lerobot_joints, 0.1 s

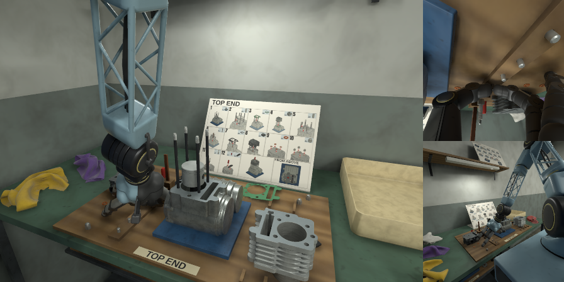R joints 46 38 42 142 -13 -13 -123, 566 44 30, 43 36 -83, -54 84 8, 0, tips 0 -14 158, 30 109 169, 0 9 160, -30 96 176. Torso joints 456. Base. Camera 139 -407 442, 82 45 -35, 48 -88 -1
{"j1.pos": 45.8, "j2.pos": 37.6, "j3.pos": 41.9, "j4.pos": 142.4, "j5.pos": -12.7, "j6.pos": -13.4, "j7.pos": -123.0, "grip.pos": 0, "thumb_x.pos": 0.0, "thumb_y.pos": -14.3, "thumb_z.pos": 158.2, "index_x.pos": 30.3, "index_y.pos": 109.3, "index_z.pos": 169.0, "middle_x.pos": 0.0, "middle_y.pos": 9.3, "middle_z.pos": 160.4, "ring_x.pos": -30.3, "ring_y.pos": 96.2, "ring_z.pos": 175.7, "t1.pos": 455.6, "forward.pos": 0.0, "left.pos": 0.0, "turn_left.pos": 0.0}

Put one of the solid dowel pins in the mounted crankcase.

{"j1.pos": 48.1, "j2.pos": 33.9, "j3.pos": 45.2, "j4.pos": 142.9, "j5.pos": -13.2, "j6.pos": -11.1, "j7.pos": -120.7, "grip.pos": 0, "thumb_x.pos": 0.0, "thumb_y.pos": -5.8, "thumb_z.pos": 152.9, "index_x.pos": 30.3, "index_y.pos": 101.6, "index_z.pos": 173.9, "middle_x.pos": 0.0, "middle_y.pos": -4.4, "middle_z.pos": 151.8, "ring_x.pos": -30.3, "ring_y.pos": 94.6, "ring_z.pos": 176.6, "t1.pos": 455.8, "forward.pos": 0.0, "left.pos": 0.0, "turn_left.pos": 0.0}
